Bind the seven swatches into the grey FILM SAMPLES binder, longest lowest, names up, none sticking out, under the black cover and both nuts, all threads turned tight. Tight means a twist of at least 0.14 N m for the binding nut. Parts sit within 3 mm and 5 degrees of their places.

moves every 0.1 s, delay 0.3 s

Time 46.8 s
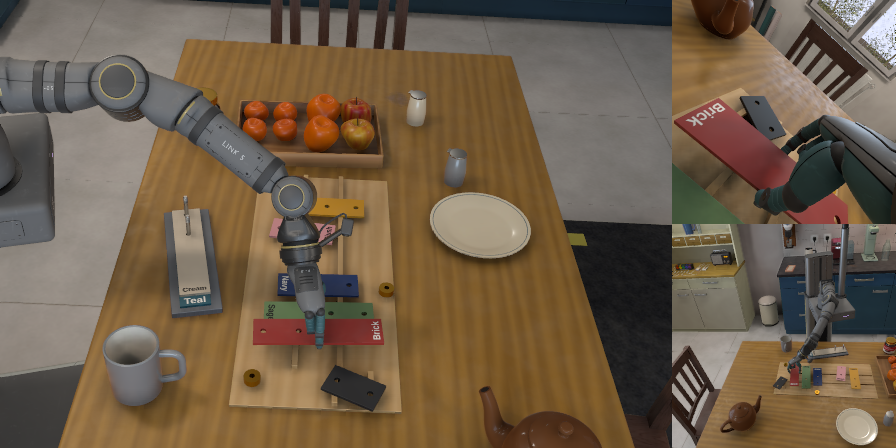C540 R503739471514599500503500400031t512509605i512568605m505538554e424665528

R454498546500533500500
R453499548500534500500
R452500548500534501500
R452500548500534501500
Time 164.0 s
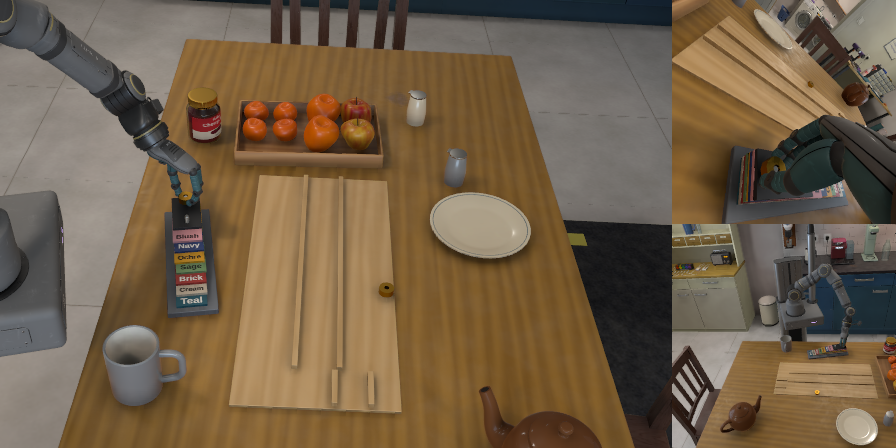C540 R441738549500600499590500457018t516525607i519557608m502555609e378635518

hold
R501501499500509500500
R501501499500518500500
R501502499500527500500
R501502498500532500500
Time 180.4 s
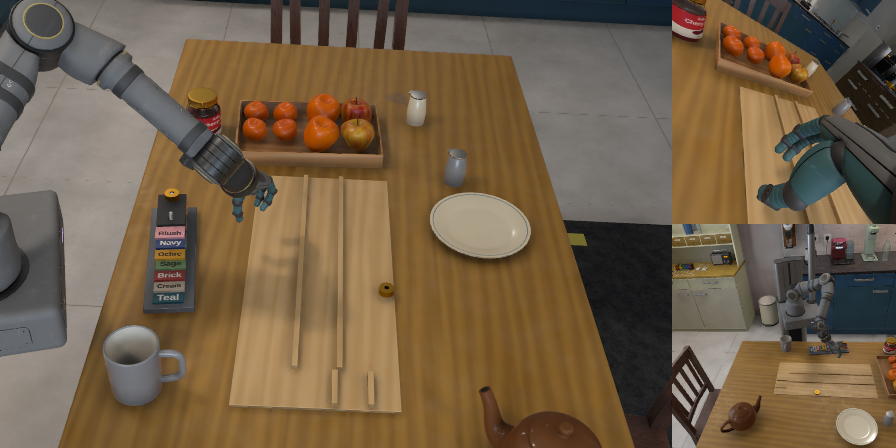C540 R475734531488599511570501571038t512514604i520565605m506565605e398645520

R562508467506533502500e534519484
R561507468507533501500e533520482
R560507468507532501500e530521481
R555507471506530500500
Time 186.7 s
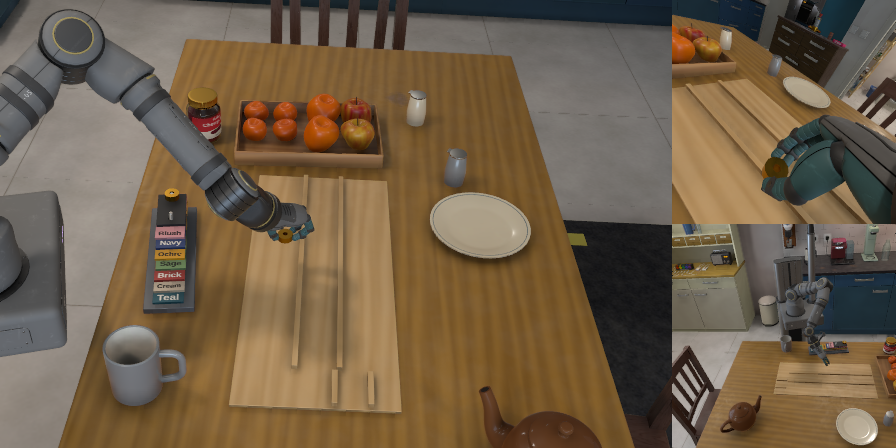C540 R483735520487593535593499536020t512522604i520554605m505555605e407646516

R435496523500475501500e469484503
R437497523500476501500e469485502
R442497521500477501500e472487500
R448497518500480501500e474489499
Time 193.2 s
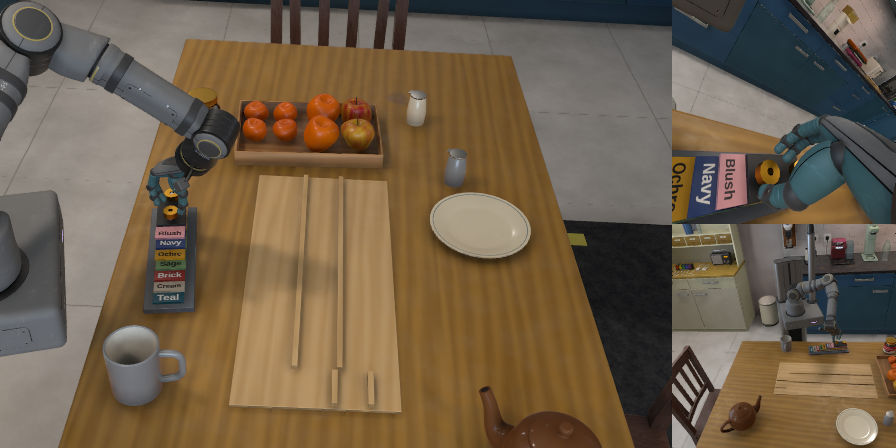C540 R436735536500600499408500540036t512515604i521564605m505564605e393651524

R500499500500429501500
R500500500500428501500e474512508
R500500500500428500500
R500501500500428500500
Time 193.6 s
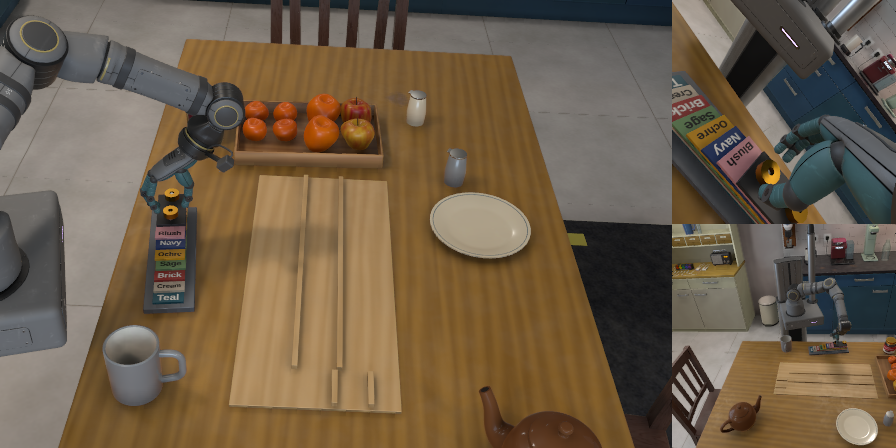C540 R436735536501600500408500460036t512515604i521564605m505564605e391657527

R500501500500428500500
R500503500500428500500
R499506500500429500500e441496493
R499508499499433500500e442500490
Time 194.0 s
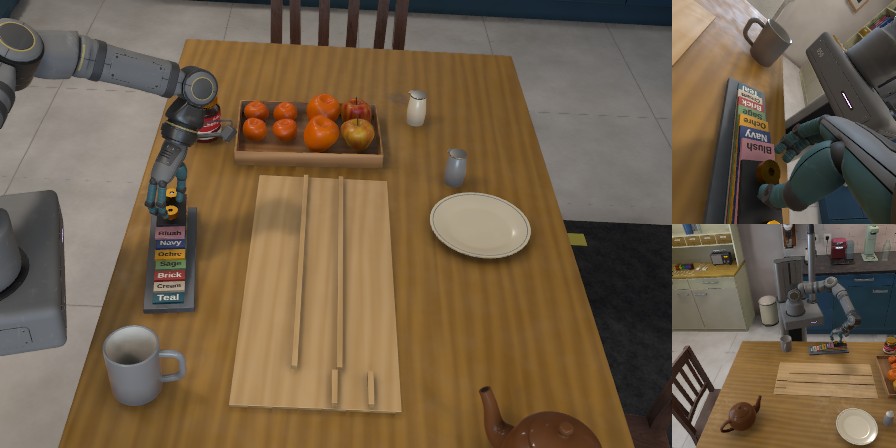C540 R436735536500600500467500405036t512515604i521564605m505564605e378658528

R499508499499442499500e446507489
R501505499500461499500e463506491
R501502499500479499500e480505495
hold
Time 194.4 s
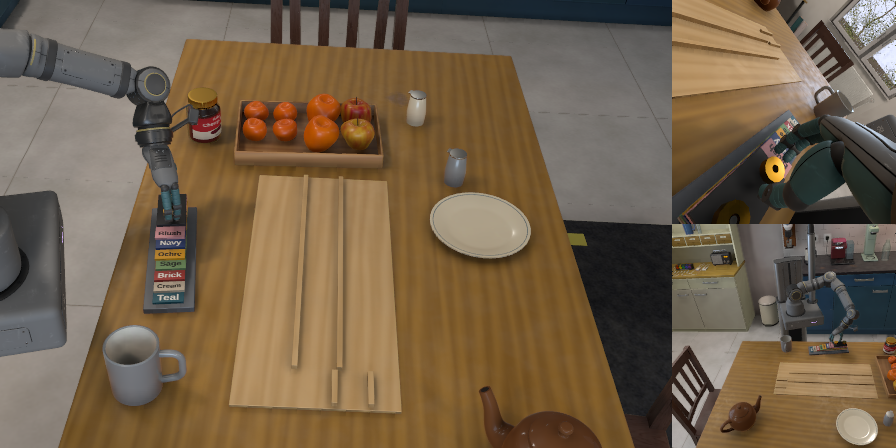C540 R436738537499600500543500410036t512515604i521564605m505564605e360657525

R501500499500498500500
hold
hold
Rt501505500i499494500m500495500
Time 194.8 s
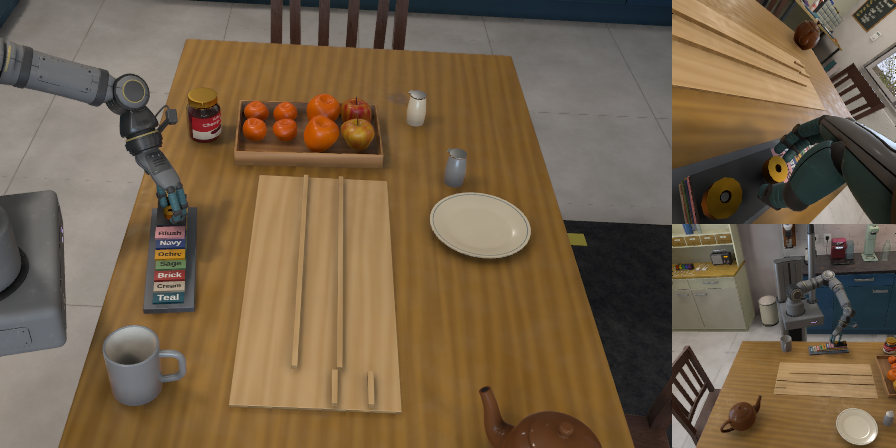C540 R436738537500600500559500419036t512515604i521564605m505564605e355658524

hold
Rm500495500
Rt500504500i500494500m500495500
Ri500495500m500495500
Rt500503500i500494500m500495500
Rt500503501i500500499m500501500
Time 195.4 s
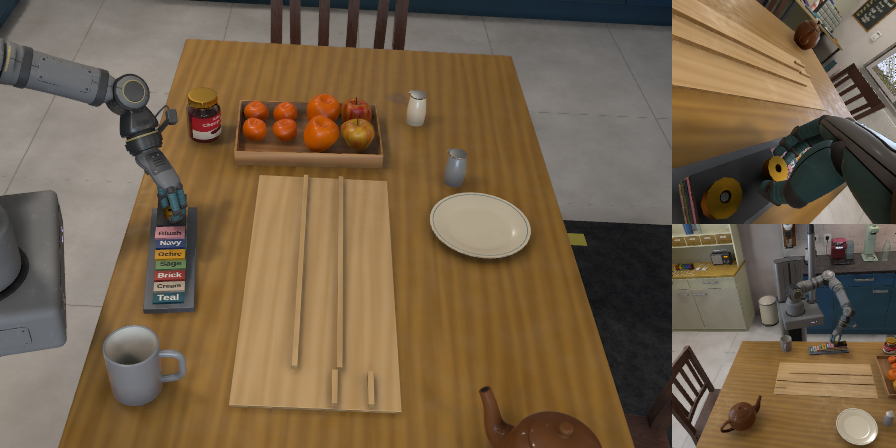C540 R436738536500600500559500419026t513519604i520558605m505559605e355658524

Rt500503499i500497499m500498499
Rt501510497i499493498m500494497
R500500499t501515495i499490497m500491496
Rt501511497i499492498m500493498
Ri499492498m500493498
Rt500511497
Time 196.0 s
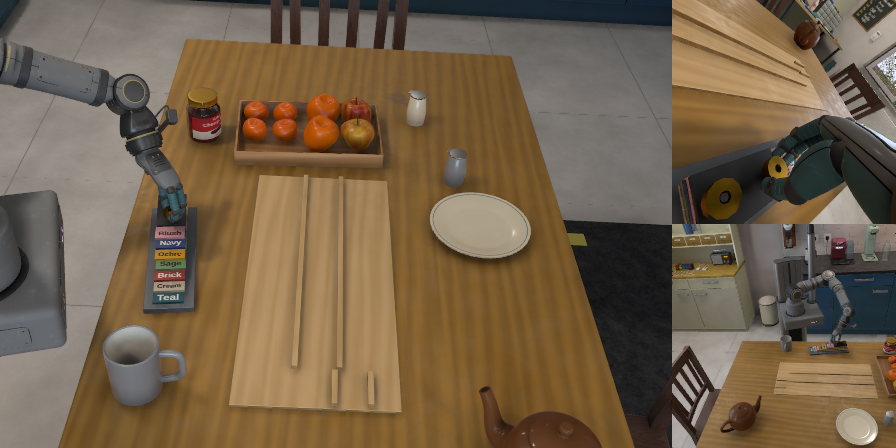C540 R436738536500600500559500419020t513522604i520555605m505556605e355658524

hold
R501499500500509500500t500513496i498491497m499492497
R501499500500525500500t501515496i498490497m499491497
R501500499500542500500t501516495
R501500499500556500500
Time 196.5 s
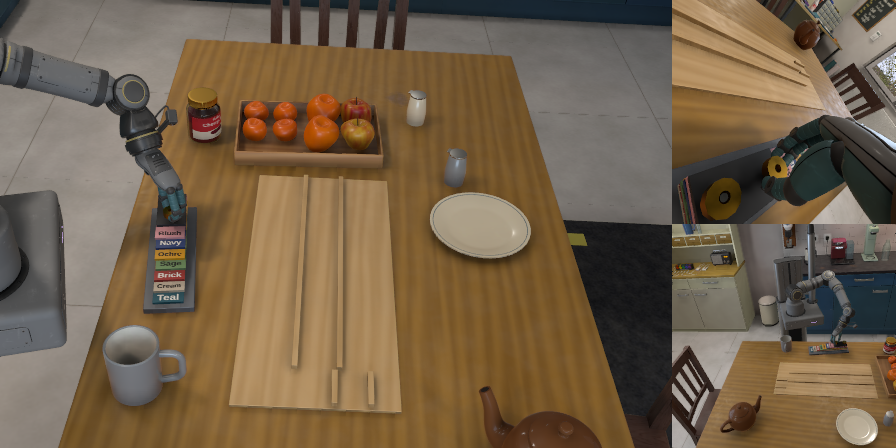C540 R436738536500600500557500418020t513523604i520555605m506556605e355659524

R501500499500563500500t502517495
R501499499500567500500
R501499499500568500500e553507503
R501499499501568501500
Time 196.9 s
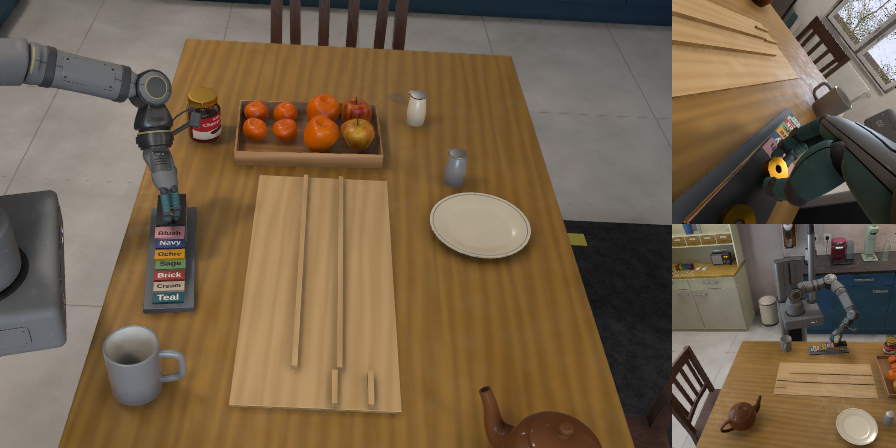C540 R436738536501600500505500400019t512523604i520554605m505555605e367663528

R501500499501568501500
R501499499501568501500
R501499499500568500500e532484492
R501500499500569500500
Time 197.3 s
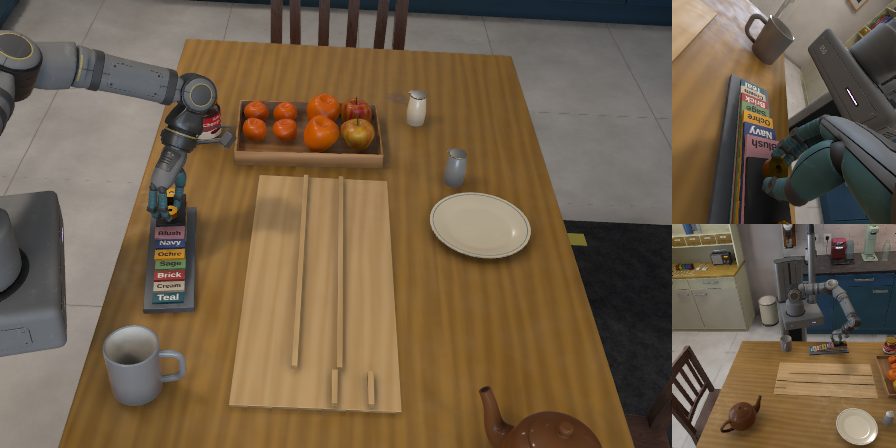C540 R436738536500600500433500426019t512523604i520554605m505555605e384664529

R501500499500569500500
R501499499500569500500
R501499499500569500500e498477494
R500499498500569500500t504517495i498490497
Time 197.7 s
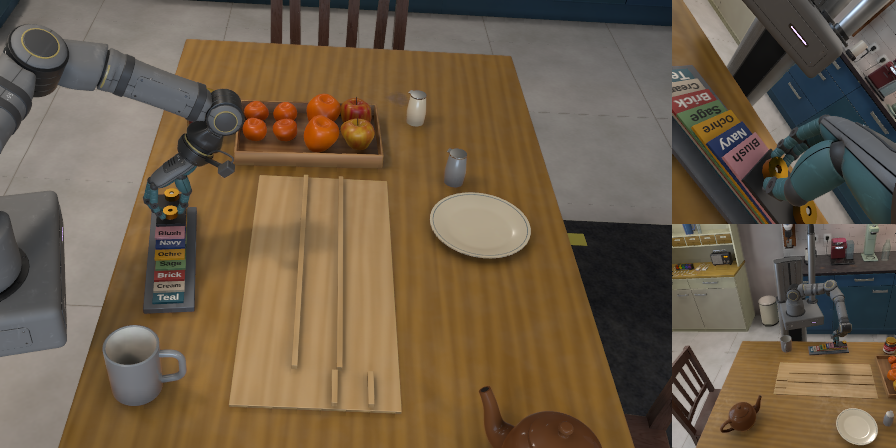C540 R436738536500600500400500495019t512523604i520554605m505555605e393658526

R500500498500568500500e484475495
R500500498500568500500
R500500498500568500500e472474494
R500499498500568500500
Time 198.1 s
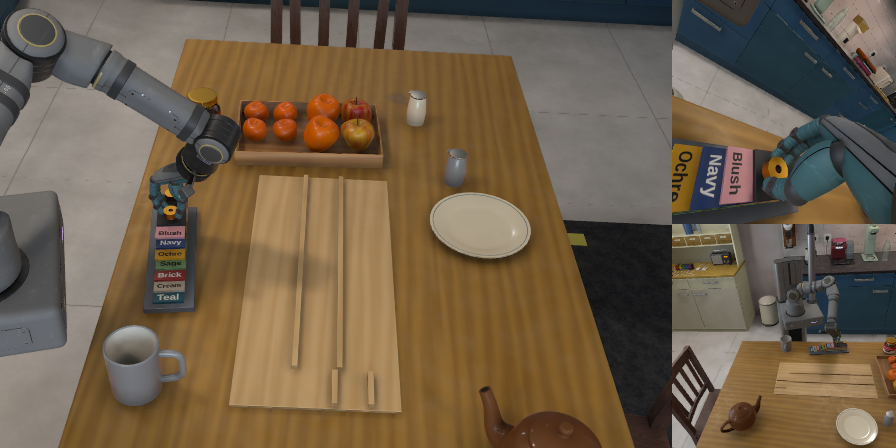C540 R436738536500600500426500567019t513523604i520554605m505555605e391650524

R500499498500568500500e460475491
R500500498500568500500
R500500498500568500500e453478486
R500500499500568500500
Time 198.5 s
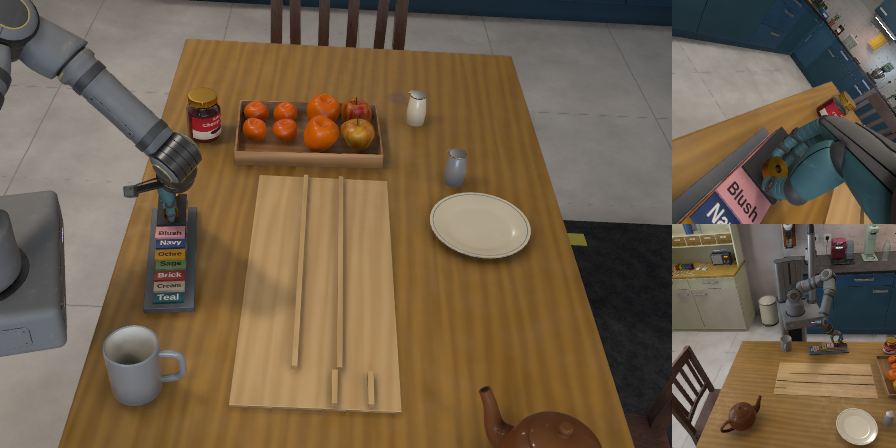C540 R436738536500600500496500600019t513523604i520554605m505555605e381641522

R500500499500568500500
R499500499500568500500
R499500499500568500500
R500500499499568500500
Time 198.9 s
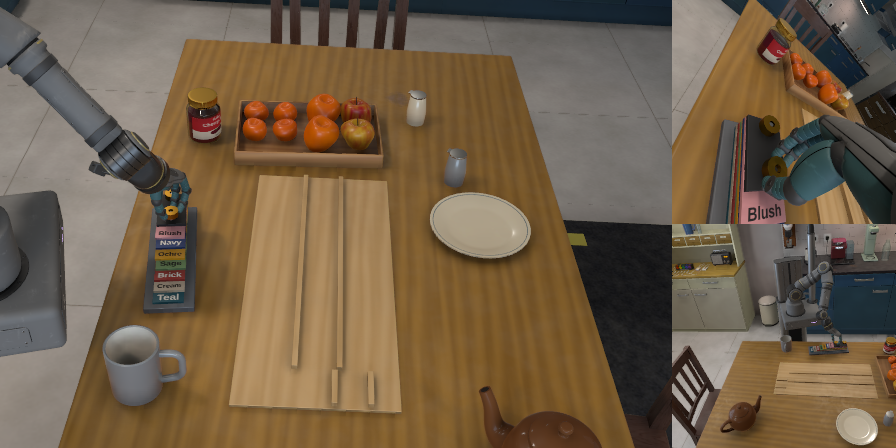C540 R436739536500600500568500574019t514523604i520554605m505555605e368634516

R500500500499568500500e502501501
R500500500499568500500
R500500500499569500500t501517495
R500500500500569500500
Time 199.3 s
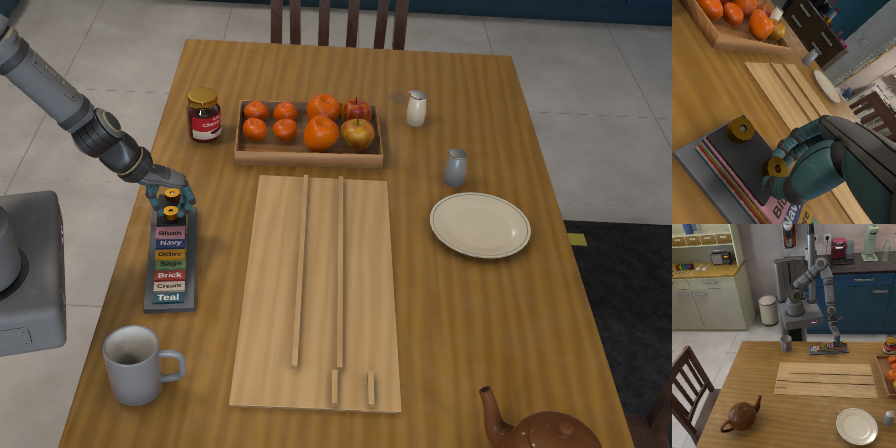C540 R436739536500600500600500504019t514523604i520554605m505555605e364631513

R500500499500568500500
R500500499500568500500
R500500499500568501500
R501500499500568501500
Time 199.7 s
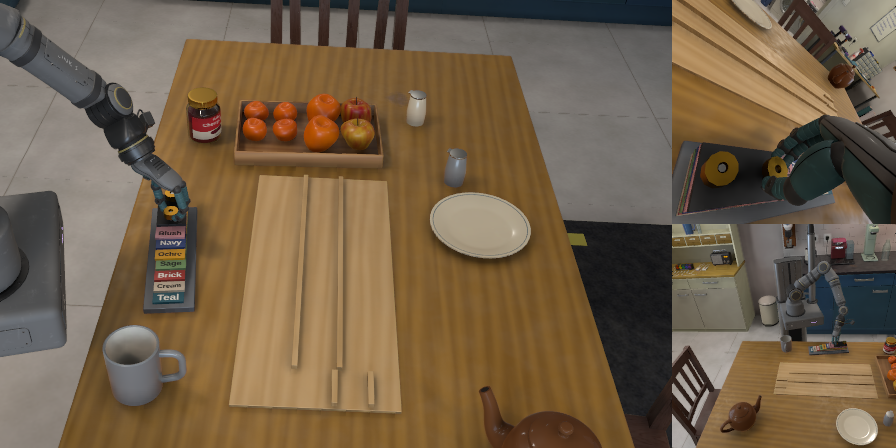C540 R436739536501600501573500432019t513523604i520554605m505555605e369637518

R501500499500568501500
R501500499500567501500
R501500499500565501500
R501500499500560501500
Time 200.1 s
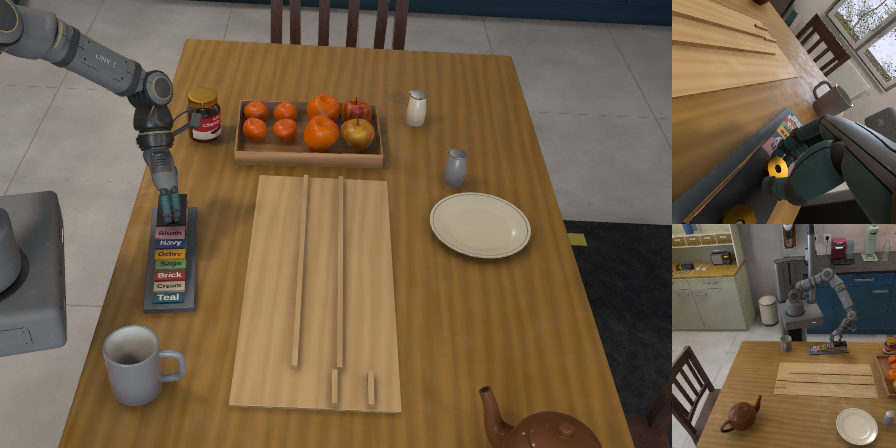C540 R436739536501600500503500400019t513523604i520554605m505555605e381646524

R501500499500546501500
R501500499500527501500
R501499499500512500500
hold
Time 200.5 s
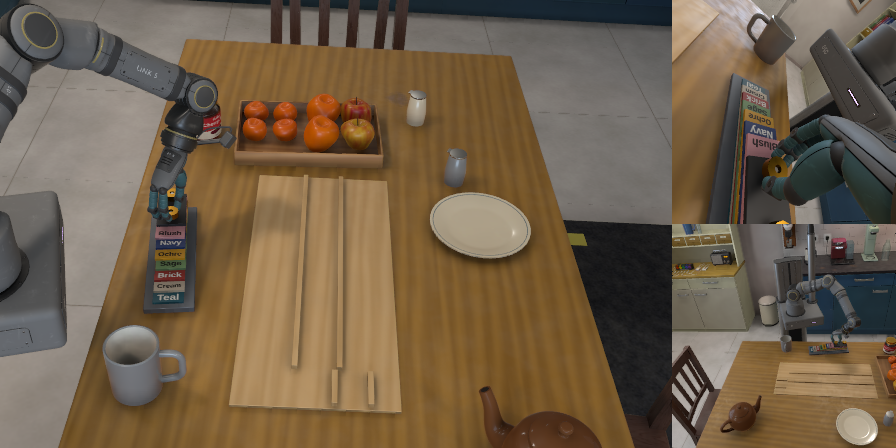C540 R436739536500600500438500421019t513523604i520554605m505555605e393651524

hold
hold
Rt501513496i499493498m500494498
Rt500505499i500497499m500498499
